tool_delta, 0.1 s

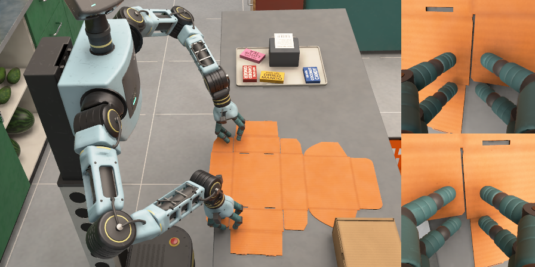R 18 1189 879, 27 95 17, 96 -25 -13, 23, tips 19 -20 131, 19 20 131, -19 19 131, -19 -16 130. L 49 1188 1247, 24 95 -21, -97 25 4, 24, tips 19 20 131, 19 -20 131, -19 -20 131, -19 16 130. Base. Camera 2070, -4 68 73, 100 5 0

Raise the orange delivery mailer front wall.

R525483503500502498501t500500500i500500500m500500500r500490503 L480521493500500497501t500500500i500500500m500500500r500510503 B500500500
